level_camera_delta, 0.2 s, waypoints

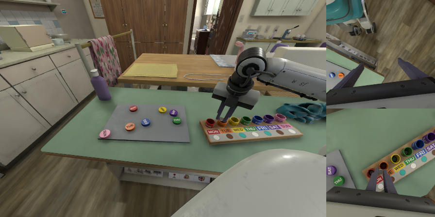R 264 346 348, 12 98 18, 82 1 -57, 19. L -392 179 39, 0 100 0, -85 0 -52, 128. Head -32 40. Camera 1363, 0 64 77, 100 0 0

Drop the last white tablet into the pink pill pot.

R553500507500508499499 L500500500500500500500 E501501
